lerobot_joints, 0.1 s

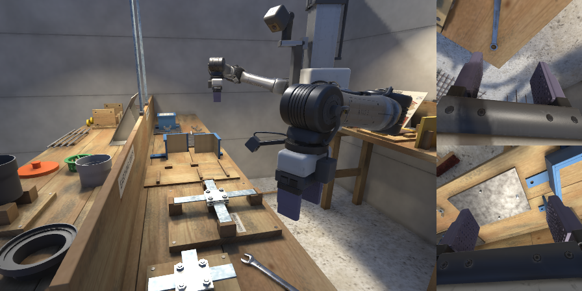R joints 104 29 -86 103 105 -98 75, 483 -84 263, 0 0 -100, 0 100 0, 94. L joints 96 91 -87 58 85 -97 100, 318 814 168, 0 0 -100, -72 -69 0, 66. Torso joints 239. Base. Camera 462 1196 394, 1 -96 -29, -100 -1 0
{"right_j1.pos": 104.3, "right_j2.pos": 28.8, "right_j3.pos": -85.9, "right_j4.pos": 102.5, "right_j5.pos": 104.7, "right_j6.pos": -97.8, "right_j7.pos": 75.3, "right_grip.pos": 100, "left_j1.pos": 95.9, "left_j2.pos": 90.9, "left_j3.pos": -86.9, "left_j4.pos": 57.8, "left_j5.pos": 85.1, "left_j6.pos": -97.4, "left_j7.pos": 100.3, "left_grip.pos": 71, "t1.pos": 239.1, "forward.pos": 0.0, "left.pos": 0.0, "turn_left.pos": 0.0}

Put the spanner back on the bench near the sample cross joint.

{"right_j1.pos": 104.3, "right_j2.pos": 28.7, "right_j3.pos": -85.9, "right_j4.pos": 102.5, "right_j5.pos": 104.7, "right_j6.pos": -97.9, "right_j7.pos": 75.3, "right_grip.pos": 100, "left_j1.pos": 96.2, "left_j2.pos": 91.1, "left_j3.pos": -86.2, "left_j4.pos": 58.2, "left_j5.pos": 84.5, "left_j6.pos": -98.3, "left_j7.pos": 100.3, "left_grip.pos": 100, "t1.pos": 239.1, "forward.pos": 0.0, "left.pos": -0.2, "turn_left.pos": 0.0}
